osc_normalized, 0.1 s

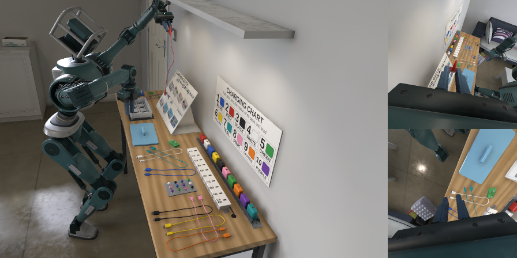R 336 -196 240, -1 -1 -100, 57 82 -1, 19. L 476 300 557, 42 -71 -57, -86 -51 -1, 16. Base. Camera 656 -1532 910, 1 87 -49, 100 3 6

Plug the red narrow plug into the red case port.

[0.000, 0.000, 0.000, 0.000, 0.000, 0.000, 0.65, 0.000, 0.000, 0.000, 0.000, 0.000, 0.000, 0.99, 0.000, 0.000, 0.000]
